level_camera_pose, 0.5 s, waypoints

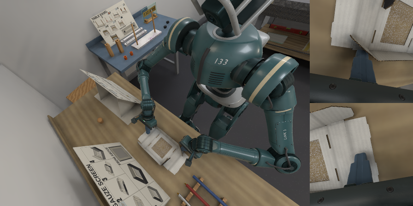R -179 829 362, -16 93 -33, -71 13 70, 0. L 25 814 244, -39 90 20, -65 -43 63, 0. Base. Camera 846, -13 81 56, 99 16 0
R455707340484593467429513570000 L506704311461590520435457563000 B500500500

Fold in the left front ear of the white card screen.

R456711341485593467429513570000 L494704313461590520435457563000
